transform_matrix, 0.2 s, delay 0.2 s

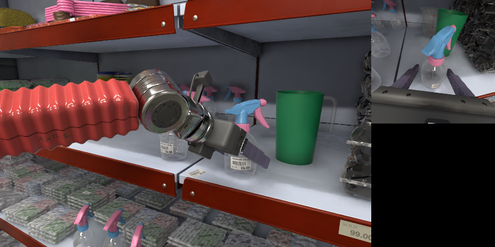R 458 -141 39, 84 -13 -52, -16 -99 -1, 93. Camera -36 -372 227, 76 61 -21, 62 -78 -1
matrix: 0.517 -0.158 0.841 0.458 -0.092 -0.987 -0.129 -0.141 0.851 -0.011 -0.525 0.039; gripper: 0.093

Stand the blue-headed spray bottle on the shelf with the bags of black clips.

matrix: 0.515 -0.180 0.838 0.428 -0.104 -0.984 -0.147 -0.136 0.851 -0.011 -0.525 0.058
